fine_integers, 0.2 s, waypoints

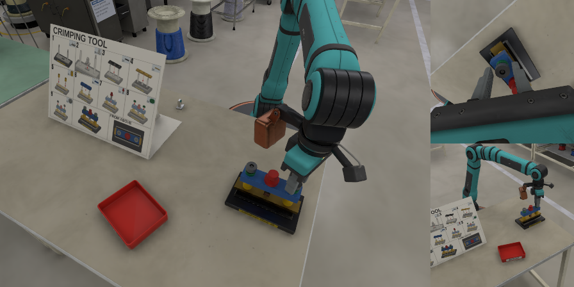R 735 243 127, 0 0 -100, 94 -34 0, 36. Base. Camera 1091 219 564, -61 -31 -73, -48 88 3
73496,24265,12668,-25683,-18004,11,3557,0,0,0

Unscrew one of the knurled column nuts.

73451,24266,12311,-25691,-18007,-5,3557,16,20,0
